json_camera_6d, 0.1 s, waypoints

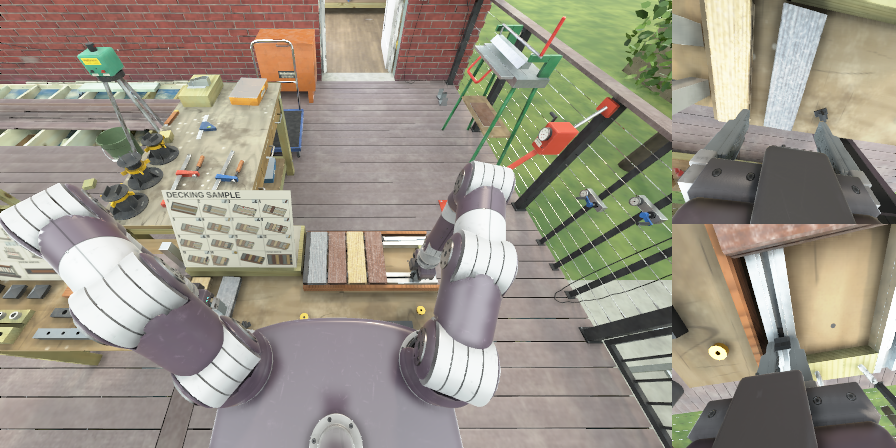R 297 190 898, 1 57 82, -1 -82 57, 19. L -404 269 759, 0 57 82, 100 1 -1, 94. Base. Head 0 55. Camera 896, 0 -58 -82
{"right": {"position": [0.297, 0.190, 0.898], "rotation": [-1.000, 0.009, 0.000, -0.007, -0.823, 0.568], "gripper": 0.019}, "left": {"position": [-0.404, 0.269, 0.759], "rotation": [0.015, -0.819, 0.573, 1.000, 0.013, -0.008], "gripper": 0.094}, "base": [0.000, 0.000, 0.000], "head": [0.000, 0.958]}

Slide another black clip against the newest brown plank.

{"right": {"position": [0.251, 0.189, 0.898], "rotation": [-1.000, 0.006, 0.006, -0.002, -0.821, 0.571], "gripper": 0.000}, "left": {"position": [-0.405, 0.270, 0.759], "rotation": [0.015, -0.817, 0.576, 1.000, 0.014, -0.007], "gripper": 0.094}, "base": [0.000, 0.000, 0.000], "head": [-0.001, 0.958]}
